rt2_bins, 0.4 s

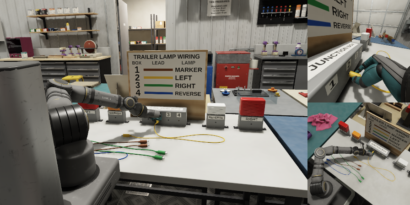R 619 -144 39, 64 -7 -76, -1 -100 8, 2, tips 11 29 104, 13 50 106, 6 38 53. Base. Camera -447 -358 463, 94 20 -29, 21 -98 -3

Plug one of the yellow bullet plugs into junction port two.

0 129 127 128 97 129 127 254 128 128 128 128 128 128 128 128 128 128 128 128
